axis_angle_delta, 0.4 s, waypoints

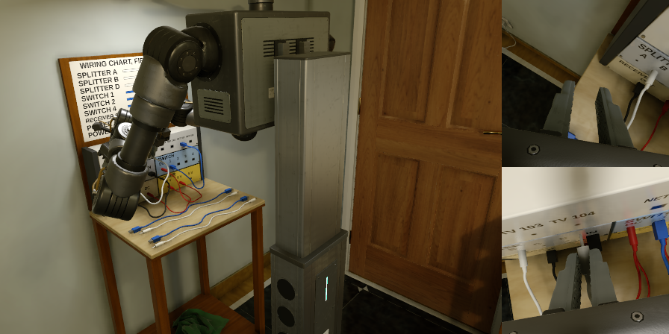R 615 37 209, 49 0 -87, 0 -100 0, 11. L 536 246 225, 54 19 -82, 34 -94 1, 24. Base. Camera -638 748 656, 66 -67 -35, -72 -70 -3

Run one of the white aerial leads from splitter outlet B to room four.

right position: 1.0 0.1 0.0; rotation: -0.43 0.42 0.80 0.1; gripper: 0.0
left position: 0.0 0.0 0.0
base: 0.0 0.0 0.0
